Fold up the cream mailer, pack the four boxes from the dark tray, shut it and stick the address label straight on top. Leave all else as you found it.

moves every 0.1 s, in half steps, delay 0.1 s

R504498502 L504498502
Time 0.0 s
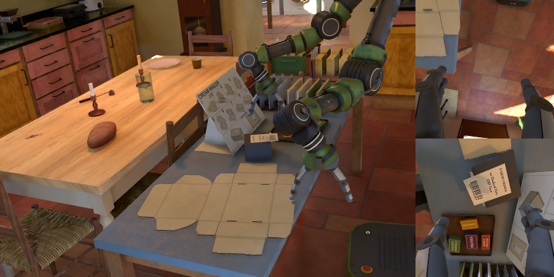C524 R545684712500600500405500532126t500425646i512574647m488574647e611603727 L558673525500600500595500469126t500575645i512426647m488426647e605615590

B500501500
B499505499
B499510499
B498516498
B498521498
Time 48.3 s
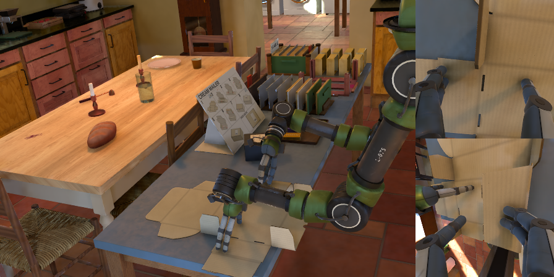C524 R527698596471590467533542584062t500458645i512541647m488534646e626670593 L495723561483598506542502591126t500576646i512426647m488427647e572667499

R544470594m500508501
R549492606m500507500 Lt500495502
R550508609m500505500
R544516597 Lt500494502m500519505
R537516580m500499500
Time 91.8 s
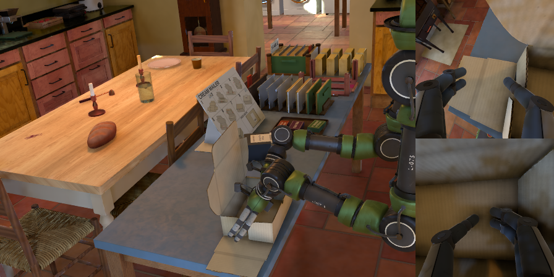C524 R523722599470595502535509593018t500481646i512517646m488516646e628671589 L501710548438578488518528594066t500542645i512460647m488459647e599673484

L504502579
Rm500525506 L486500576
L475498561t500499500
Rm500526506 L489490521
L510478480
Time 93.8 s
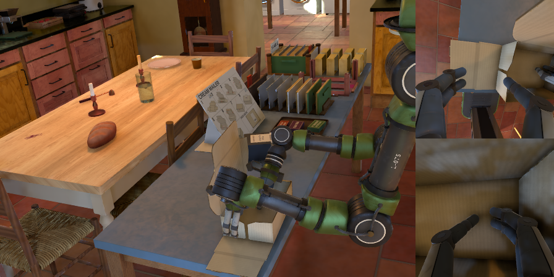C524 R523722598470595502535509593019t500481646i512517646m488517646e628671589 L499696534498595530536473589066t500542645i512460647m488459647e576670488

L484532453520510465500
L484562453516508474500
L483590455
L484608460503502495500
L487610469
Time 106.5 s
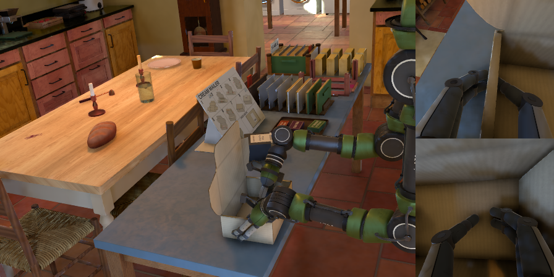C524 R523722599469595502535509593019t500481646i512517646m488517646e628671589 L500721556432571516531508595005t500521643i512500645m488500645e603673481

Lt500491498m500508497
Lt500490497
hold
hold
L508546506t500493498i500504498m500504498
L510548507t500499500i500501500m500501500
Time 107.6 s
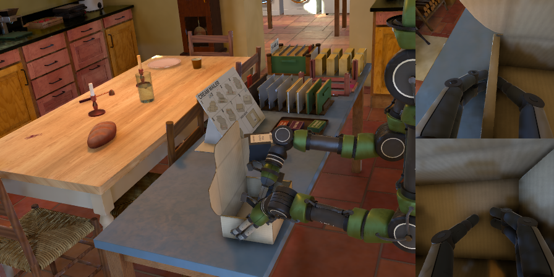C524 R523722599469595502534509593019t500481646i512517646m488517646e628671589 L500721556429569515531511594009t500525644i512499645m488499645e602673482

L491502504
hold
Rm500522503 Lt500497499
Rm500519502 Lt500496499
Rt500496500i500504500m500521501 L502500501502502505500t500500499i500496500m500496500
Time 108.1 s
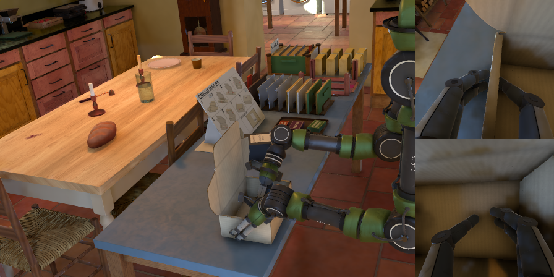C524 R522721599469595503535509593022t500481646i512517646m488525649e628671589 L499721556431571515531510595009t500525645i512499645m488500645e602673482

Rt500488500i500513501m500530499 L508478502504506500500t500511500i500479501m500479501
Rt500481500i500520500m500540496 L516452504508510493500t500521500i500475501m500475501
Ri500516500m500539495 L524432506510512485500t500518501i500476501m500473501
L526428507507512474500t500508501i500483501m500482501
Rm500518496 L525432504497508467500t500498500
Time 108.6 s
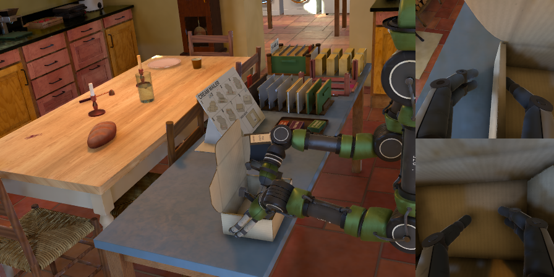C524 R522721599469595503535508593063t500464646i512535647m488553646e628671589 L502713557437574522536504593052t500544645i512475646m488474646e602673482

R504504502m500507499 L520436497489504461500t500495500
R504482502496500498500m500500501 L517436480486502461500t500494500
R504454502m500494502 L514436460490500468500t500495500
R504422502496502498500m500485502 L508444428499502488500t500497500i500499500
R507406499499502497500m500481502 L504456396509504509500t500497500
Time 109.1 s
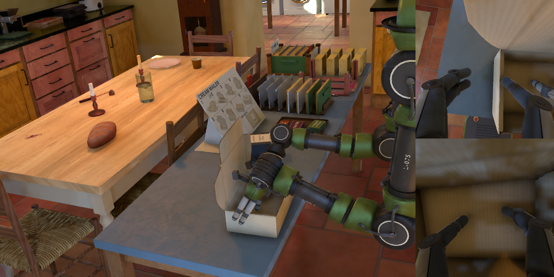C524 R523717599470595502535509593068t500462646i512537647m488558645e628671589 L506699553458589518540500592054t500538645i512468647m488467647e595673486

R515400497501504494500m500483501 L501464377517506524500t500496500
R524402492505504494500 L498468373520506531500
R538416488508504493500 L496472385520504531500
R546438485513504493500 L495476405517502524500
R538464488 L497486440510502516500
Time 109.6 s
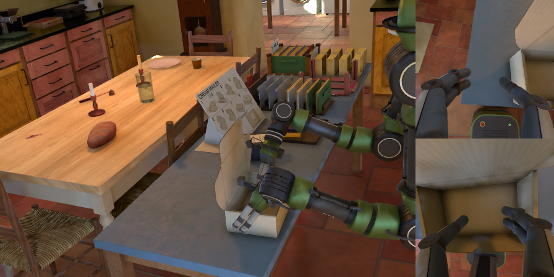C524 R527697598474596506537505593059t500462646i512537647m488539647e628671588 L505691528445577531544495590050t500534645i512467647m488467647e611672482

R522484493506502497500m500499500 L499492472
hold
hold
hold
hold
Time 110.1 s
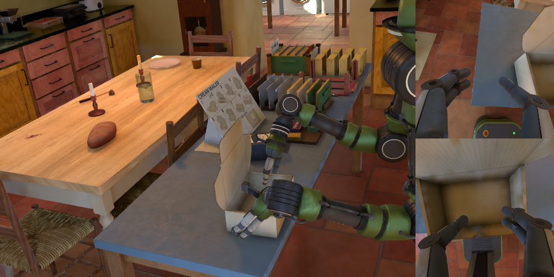C524 R531694597476597510539500592059t500462646i512537647m488538647e629671588 L504690523441574534545494589050t500534645i512467647m488467647e612672482

hold
L504500497
L505498496
hold
R503498499
hold
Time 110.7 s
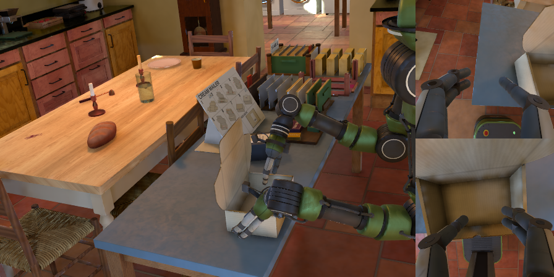C524 R531694597476597510539500592059t500462646i512537647m488538647e629671588 L505689523441574534545494589050t500534645i512467647m488467647e613672483

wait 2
B500498500
B500491500
B501480500
B501469500
B501459500
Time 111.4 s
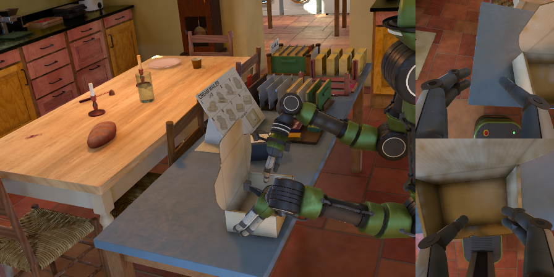C524 R534694603476597510539500592059t500462646i512537647m488538647e632671595 L507690529442574534545494589050t500534645i512467647m488467647e616672489

L505498507 B501451500
B502444499
B502438499
B502435500
R502500501 B502433500
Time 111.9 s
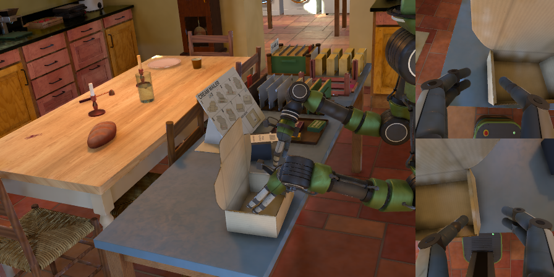C524 R546694632476597510539500592059t500462646i512537647m488538647e645671623 L520690558442574534545494589050t500534645i512467647m488467647e628672518

B502434499
B501435499
B501439500
B502445500
B502453499
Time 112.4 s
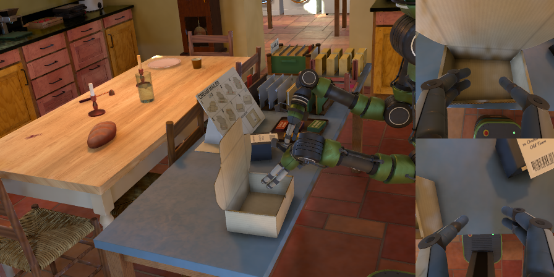C524 R561694664476597509539501592059t500462646i512537647m488538647e658671654 L534689590441574534545495589050t500534645i512467647m488467647e642672549

B501461499
B501470500
B501481500
B500492500
hold
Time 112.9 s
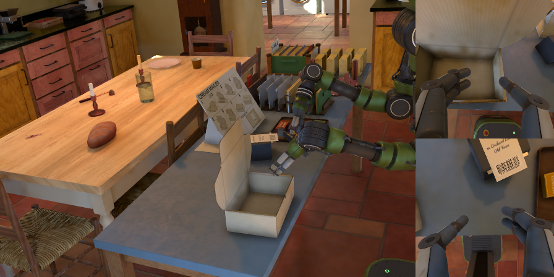C524 R566694677476597509539501592059t500462646i512537647m488538647e664671667 L540689603441574534545495589050t500534645i512467647m488467647e647672562

hold
hold
hold
hold
hold
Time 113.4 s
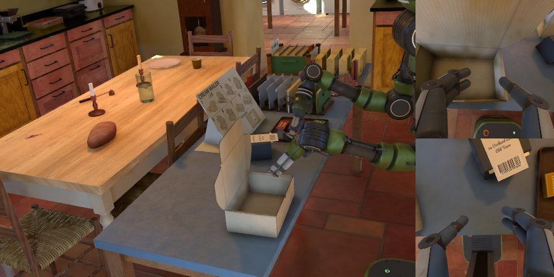C524 R566694676476597510539500592059t500462646i512537647m488538647e664671667 L539690602442574534545494589050t500534645i512467647m488467647e647672562

hold
hold
L490498475
L479498449499498502500
L467498420499496502500
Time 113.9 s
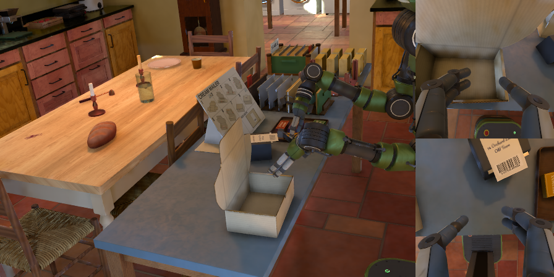C524 R566694676476597510539500592059t500462646i512537647m488538647e664671667 L538690599441574534545495589050t500534645i512467647m488467647e646672562

L460498403499494502500
L457500392499494502500
L456498389496494503500
L456498389496494503500
L456498389496492503500
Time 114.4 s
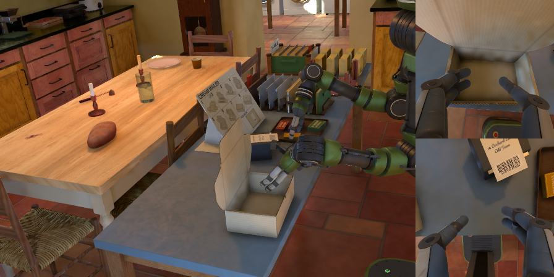C524 R566694676476597510539500592059t500462646i512537647m488538647e664671667 L528690576439573531542496591050t500534645i512467647m488467647e636673563

L456498389
L454498389497492501500
L454496389
L454498389496492503500
L456498389
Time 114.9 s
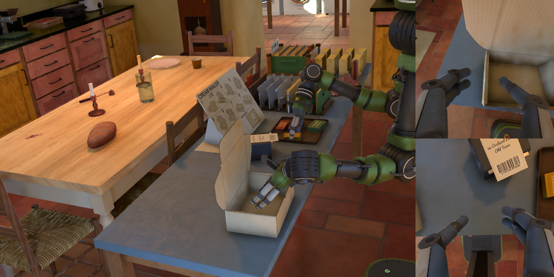C524 R566694676476597510539500592059t500462646i512537647m488538647e664671667 L517689552437572527537498593050t500534645i512467647m488467647e621672557

L457498392498494504500
L462496404499494502500
L469496421497494501500
L481496450497496501500
hold
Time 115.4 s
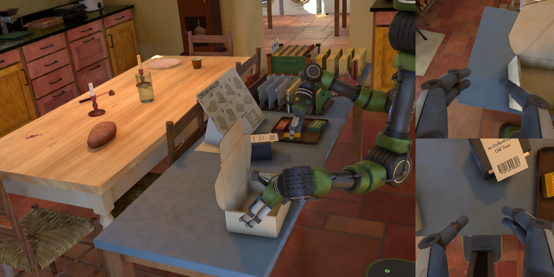C524 R566694676476597510539500592059t500462646i512537647m488538647e664671667 L509689532435572524534499594050t500534645i512467647m488467647e611669548

hold
R504498502
hold
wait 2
R502498501
L503496504
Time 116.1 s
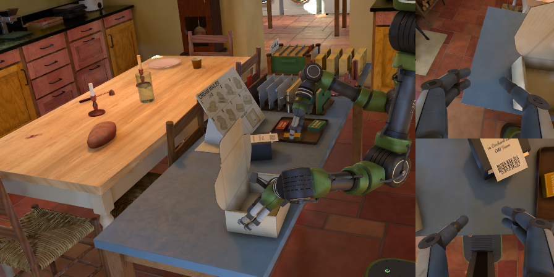C524 R566694676476597510539500592059t500462646i512537647m488538647e664671667 L509689531435572524533499594050t500534645i512467647m488467647e610669547

R503498504
hold
hold
hold
R501500537498500499500t500496500i500504500m500504500
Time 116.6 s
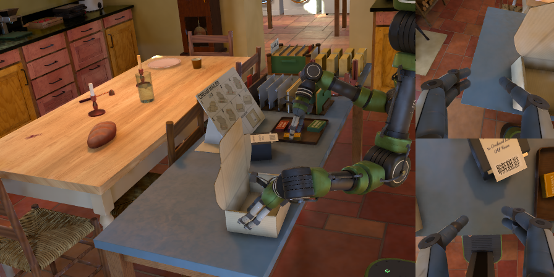C524 R566694677476597510539500592059t500462646i512537647m488538647e664671667 L509689532435572524533499594050t500534645i512467647m488467647e610669547

R502502575499500497500t500487500i500513500m500512500
R500504617498500495500t500480500i500520500m500520500
R501506642497500492500t500476500i500525500m500525500
R501506656497502492500t500481500i500519500m500519500
R502506658497502492500t500486499i500514499m500514499
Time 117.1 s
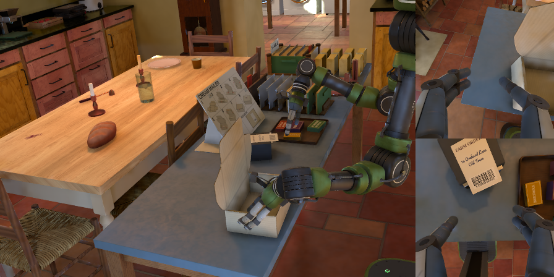C524 R566695700480598508539501592111t500436646i512564647m488564647e657669675 L509689532435572524533499594050t500534645i512467647m488467647e610669547

R502506658499500493500
R502506657499500493500
R500506657499500493500t500498500
R500506657497502492500t500499500i500501500
R500504657
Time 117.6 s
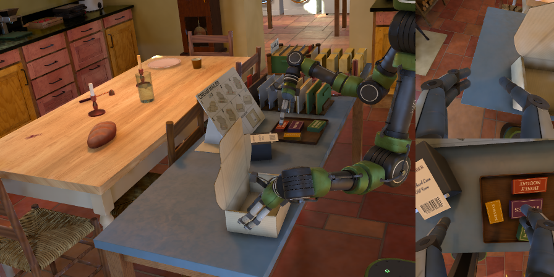C524 R566697734486599506539500592126t500428645i512570646m488571646e645660693 L509689532435572524533499594050t500534645i512467647m488467647e610669547

R502508654498502495500
R503524639498500495500
R503544616498500495500
R503562573500500496500
R502570535
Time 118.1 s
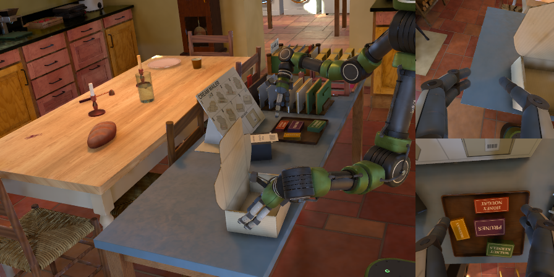C524 R566704763490599503540501592126t500428645i512571646m488571646e636644713 L509689532435572524533500594050t500534645i512467647m488467647e610669547

R503554508
hold
hold
hold
hold
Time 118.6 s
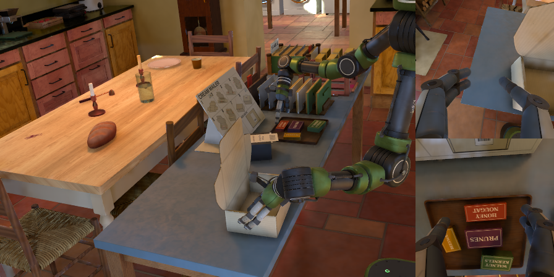C524 R566711764491599504540500592126t500428645i512571646m488571646e635643714 L509689532435572524533500594050t500534645i512467647m488467647e610669547

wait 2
R507522499t500505500i500495500m500495500
R512546499500502500500
R512560499t500505500i500495500m500495500
R507556499t500505500i500495500m500495500
R503536499t500505500i500495500m500495500
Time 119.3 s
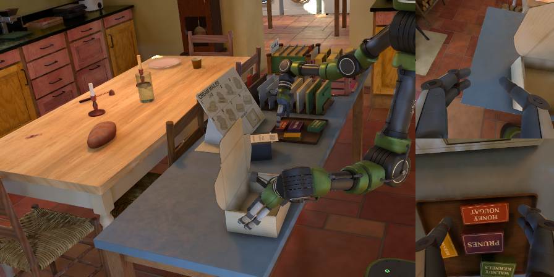C524 R567718764491599504541500591114t500434646i512565647m488565647e635641715 L509689532435572524533500594050t500534645i512467647m488467647e610669547

Rt500505500i500495500m500495500
Rt500505500i500495500m500495500
Rt500505500i500495500m500495500
Rt500505500i500495500m500495500
R503500499t500505500i500495500m500495500
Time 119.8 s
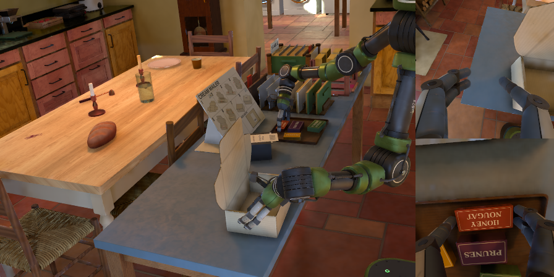C524 R567722764491599504541500591098t500442646i512557647m488557647e634640716 L509689532435572524533500594050t500534645i512467647m488467647e610669547

Rt500500499i500495500m500495500
R503498499t500502500i500498500m500498500
R503490499t500507501i500496501m500496501
R501480498t500512501i500494501m500494501
R501460498t500512501i500493501m500492501
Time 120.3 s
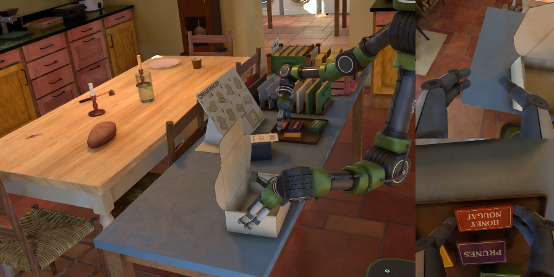C524 R567721764491599504541500591094t500444645i512555647m488555647e634641716 L509689532435572523533500594050t500534645i512467647m488467647e610669547

R501444498t500511501i500490501m500490501
R503452499
hold
hold
hold
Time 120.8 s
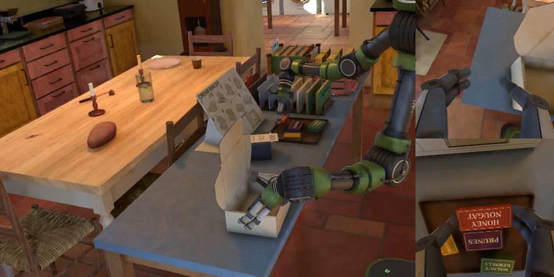C524 R567714764491599504541500591091t500445646i512554647m488554647e636643714 L509689532435572524533500594050t500534645i512467647m488467647e610669547

hold
R503468499
R501436494
R494416468
R489418434
R483442392
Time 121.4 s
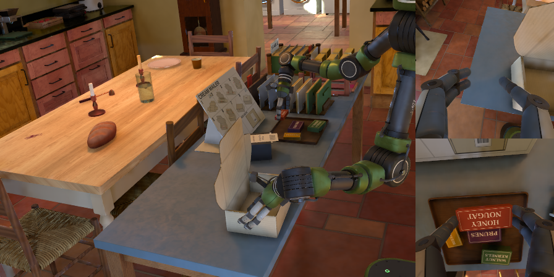C524 R566704761490599505541500591091t500445646i512554647m488554647e637647710 L509689532435572523533500594050t500534645i512467647m488467647e610669547

R478468365500498500500
R475490348
R474498345
R474500345
R474500345
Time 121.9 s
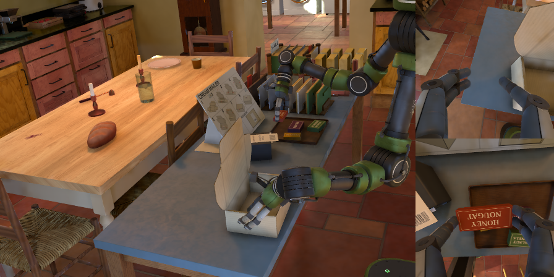C524 R561698732491599505540499592091t500445646i512554647m488554647e641659692 L509689532435572523533500594050t500534645i512467647m488467647e610669547

R474500345497498501500
R474498345
R474498345
R474498345500498500500
R474500345
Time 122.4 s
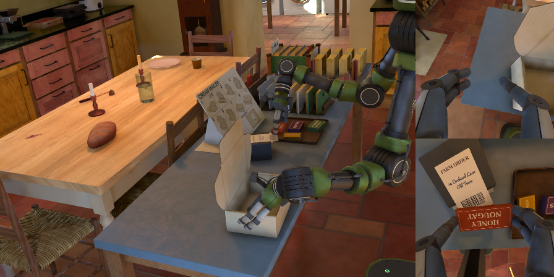C524 R554698698491599504539500592091t500445646i512554647m488554647e644664677 L509689532435572523533500594050t500534645i512467647m488467647e610669547

R474500345
R474498345
R475498348497498501500
R475498348
R475498348
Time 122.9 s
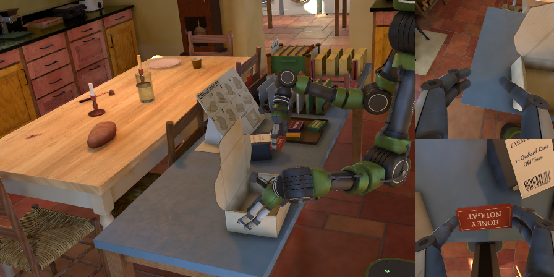C524 R548698664491599505538499592091t500445646i512554647m488554647e642664666 L509689532435572524533499594050t500534645i512467647m488467647e610669547

R474498345499498502500
R474498345
R474500345
R473498347
R475498348499498502500
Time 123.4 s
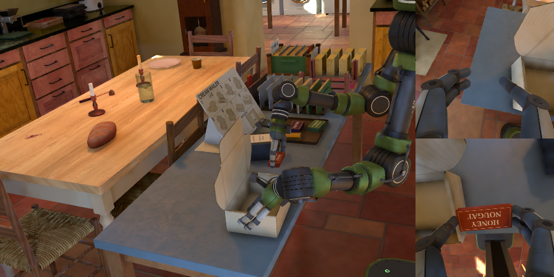C524 R541698630491599505537499593091t500445646i512554647m488554647e636661655 L509689532435572523533500594050t500534645i512467647m488467647e610669547

R475498348
R477506353
R480518368
R488548410
R495576457
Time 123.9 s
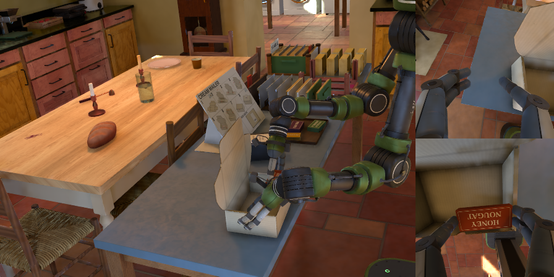C524 R536701598491599505537499593091t500445646i512554647m488554647e628653641 L509689532435572524533499594050t500534645i512467647m488467647e610669548

R501594489
R504596502
R503580504
R503558504
R502532501
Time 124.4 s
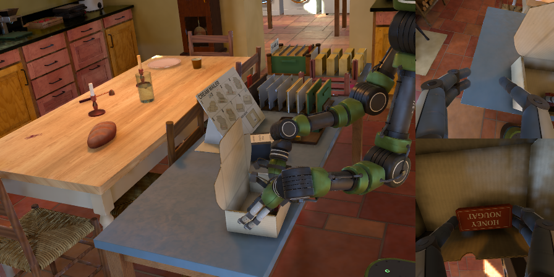C524 R535720595491599504537499593091t500445646i512554647m488554647e627652641 L509689532435572524533500594050t500534645i512467647m488467647e611669548

hold
R502500501
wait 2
Rt500508500i500494500m500494500
R502492501t500503500i500498500m500498500
R502468501t500499500i500501500m500501500
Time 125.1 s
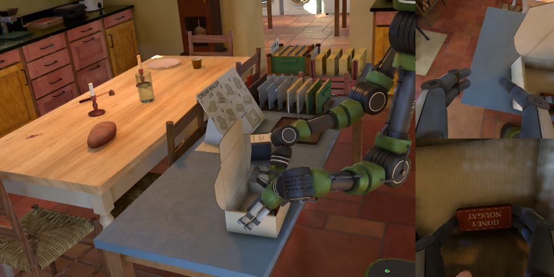C524 R535722595490599504537500593092t500445645i512554647m488554647e627652640 L509689532435572524533499594050t500534645i512467647m488467647e610669547

R502438501t500498500i500502500m500502500
R502406501t500497500i500503500m500503500
R505390507t500496500i500504500m500504500
R512398538498510499500t500494500i500505500m500505500
R522420575499522497500t500496500
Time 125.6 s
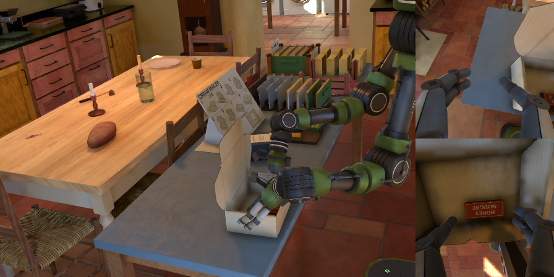C524 R535704596490599504538500593102t500440645i512559647m488559647e629654642 L509689532435572524533499594050t500534645i512467647m488467647e610669548

R532454613499534497500
R538478636499542497500
R540494649499546497500
R541498652499546497500
R543500653499546497500
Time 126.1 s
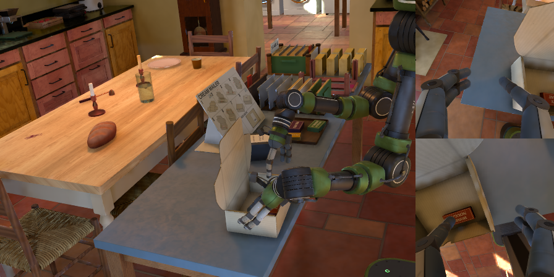C524 R543698625493600505563501577106t500438645i512561647m488561647e640663653 L509689532435572524533499594050t500534645i512467647m488467647e610669548

R543500653497546496500
R541500652497546496500
R541498652499546497500 L502498501
R543500653499546497500
R543500653499546497500
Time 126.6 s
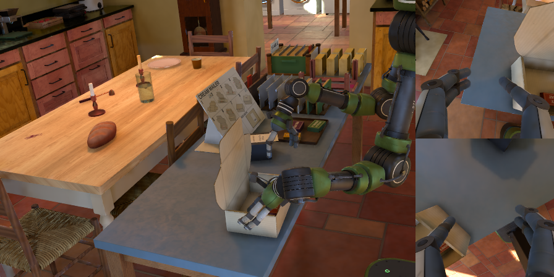C524 R552698658497600504586501551106t500438645i512561647m488561647e651668663 L509689532435572524533499594050t500534645i512467647m488467647e610669547

R543500653499546497500
R541498652498546499500
R541498652498546499500
R541500652498546499500
R543498653498546499500
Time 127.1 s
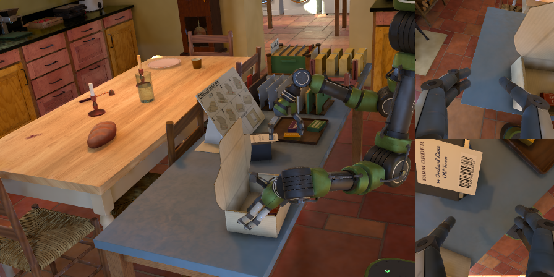C524 R561698691499600502598500518106t500438645i512561647m488561647e657669670 L509689532435572524533499594050t500534645i512467647m488467647e610669547

R543498653498546499500
R541498652498546499500
R540502649498546499500
R538520636500542500500
R534540617500536500500
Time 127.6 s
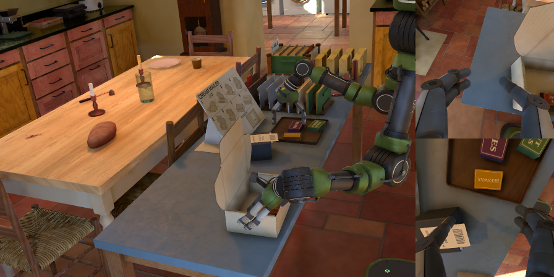C524 R569699723500600500599500484106t500438645i512561647m488561647e657668677 L509689532435572524533499594050t500534645i512467647m488467647e610669547

R522560575500522500500
R513570536
R504554509
R504528500502502501500
hold
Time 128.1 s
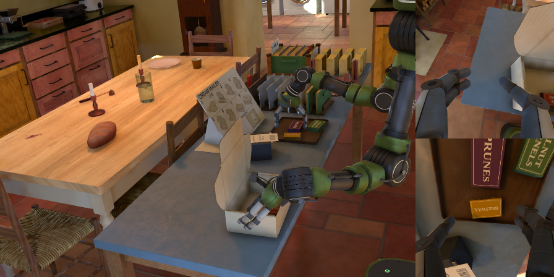C524 R572711733500600500597500474106t500438645i512561647m488561647e658669679 L509689532435572524533500594050t500534645i512467647m488467647e610669547

hold
hold
R503522499t500505500i500497500m500496500
R505546498i500496500
R506562497t500505500i500496500m500496500
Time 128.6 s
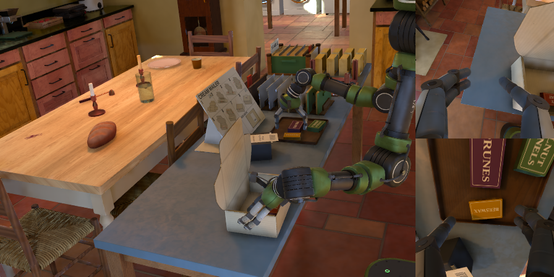C524 R572714733500600500596500474100t500441645i512559647m488558647e659669678 L509689532435572524533499594050t500534645i512467647m488467647e610669547

R505558498t500505500i500496500m500495500
R503538499t500505500i500496500
R503518499t500505500i500496500m500495500
Rt500505500i500496500m500495500
Rt500505500i500495500m500495500
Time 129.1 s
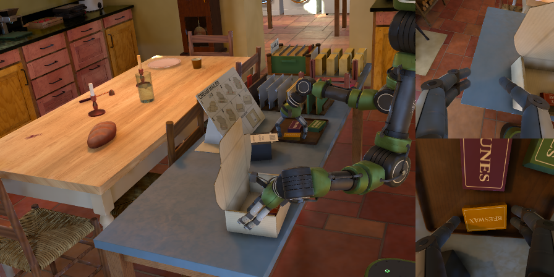C524 R573722732500600500596500474087t500448645i512553647m488552647e660669678 L509689532435572524533499594050t500534645i512467647m488467647e610669547

Rt500505500i500495500m500495500
Rt500505500i500495500m500495500
Rt500505500i500495500m500495500
Rt500505500i500495500m500495500
Rt500505500i500495500m500495500
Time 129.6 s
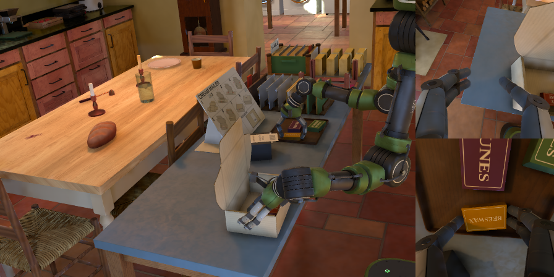C524 R573722732500600500596500474073t500456645i512546647m488545647e660669677 L509689532435572524533499594050t500534645i512467647m488467647e610669547

R502498501t500505500i500495500m500495500
R502492501t500500501i500495500m500501500
R502480501t500503500i500498500m500498500
R502460501t500508500i500496500m500495500
R502446501500502500500t500512498i500494499m500492499
